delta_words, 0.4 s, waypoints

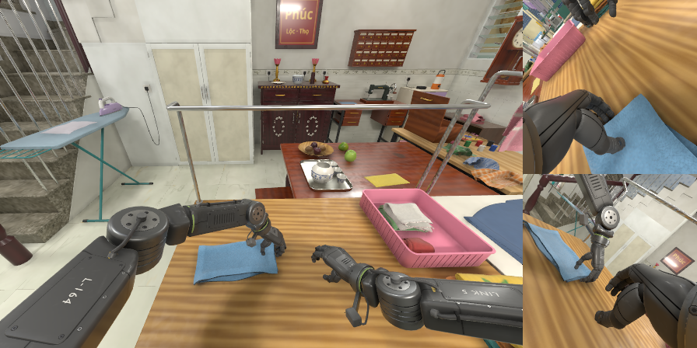R 164 500 308, -19 91 36, -43 -41 80, 35, tips 13 16 104, 18 63 105, 3 64 105, -10 63 102, -24 65 92. L 32 586 416, -17 98 -1, -98 -17 -6, 37, tips 13 -15 105, 17 -64 105, 3 -64 105, -11 -65 102, -23 -66 92. Base. Head 0 32. Camera 1383, 0 53 85, 100 0 0

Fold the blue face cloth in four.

R right 0 close 1t500499500i500501500m500500500r500500500l500500500 L left 7 down 1 near 1 tipaway 0 close 14t500492500i500506501m500507501r500509500l500506500 B500500500 E500500
